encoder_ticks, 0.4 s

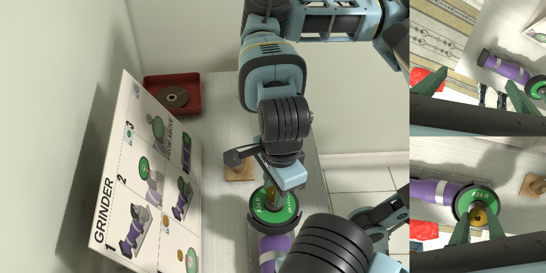R joints 129 14 -88 96 -83 93 -108, 477 -5 149, 1 0 -100, 17 -98 0, 31. L joints 141 45 -88 89 103 -105 46, 545 273 255, 0 0 -100, 0 -100 0, 110. Torso joints 340. Base. Camera 668 417 840, -10 -66 -75, -97 23 -7
3517,2209,1050,3138,1104,3110,818,31,3647,2556,1045,3055,3225,851,2571,110,340,0,0,2048

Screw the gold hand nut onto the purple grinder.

3511,2210,1046,3142,1098,3105,820,0,3647,2556,1045,3055,3225,851,2571,110,340,0,0,2048
